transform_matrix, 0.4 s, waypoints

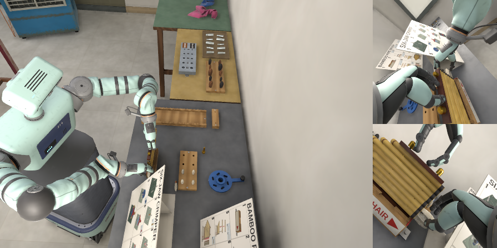R 541 40 90, 35 25 -90, 83 37 42, 21, tips 13 22 104, 18 56 106, 3 56 105. L 511 134 173, -4 4 -100, -64 77 6, 22, tips 13 -23 105, 18 -58 105, 3 -56 105. Base. Camera 837 -374 1063, -20 59 -78, 93 37 5
right matrix: -0.435 0.830 0.351 0.541 0.897 0.366 0.247 0.040 0.076 0.422 -0.903 0.090; gripper: 0.021; thumb: 0.013 0.022 0.104; index: 0.018 0.056 0.106; middle: 0.003 0.056 0.105
left matrix: -0.770 -0.637 -0.043 0.511 -0.638 0.769 0.043 0.134 0.005 0.061 -0.998 0.173; gripper: 0.022; thumb: 0.013 -0.023 0.105; index: 0.018 -0.058 0.105; middle: 0.003 -0.056 0.105
base: 0.000 0.000 0.000

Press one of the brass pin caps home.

right matrix: -0.434 0.832 0.346 0.514 0.898 0.368 0.241 -0.005 0.073 0.415 -0.907 0.128; gripper: 0.022; index: 0.018 0.057 0.105; middle: 0.003 0.055 0.105
left matrix: -0.770 -0.637 -0.015 0.522 -0.638 0.770 0.020 0.107 -0.001 0.025 -1.000 0.191; gripper: 0.023; index: 0.018 -0.058 0.106
